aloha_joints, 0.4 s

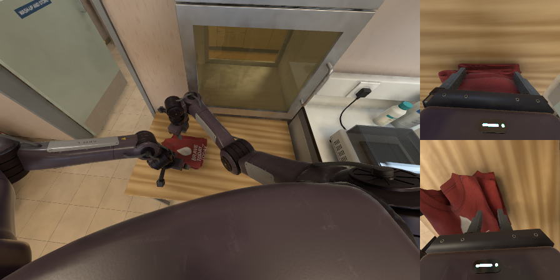R joints 40 -14 -13 51 -74 -91 -138, 551 21 124, 4 2 -100, 78 -63 2, 34. L joints 79 33 -116 109 -51 -29 131, 407 80 84, 22 -11 -97, 47 88 1, 110. Torso joints 786. Base. Camera 122 -16 741, 50 -13 -86, -26 -97 0
[1.386, 0.570, -2.022, 1.904, -0.895, -0.502, 2.288, 1.00, 0.698, -0.237, -0.231, 0.894, -1.298, -1.597, -2.410, 0.31, 0.786, 0.000, 0.000, 0.000]

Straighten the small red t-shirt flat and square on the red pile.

[1.386, 0.570, -2.022, 1.904, -0.895, -0.502, 2.288, 1.00, 0.786, -0.242, -0.204, 0.726, -1.350, -1.551, -2.551, 0.31, 0.786, 0.000, 0.000, 0.000]
